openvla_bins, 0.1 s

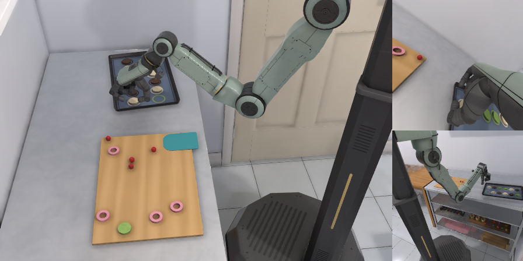R -231 -104 1539, -3 74 67, -100 -5 1, 27, tips 22 24 129, 22 89 131, 8 52 89, -14 49 79. Base. Camera 1796, 0 -75 -67

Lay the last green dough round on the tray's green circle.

129 140 114 128 128 128 61 128 128 128 128 128 128 128 128 128 128 128 128 128 128 128
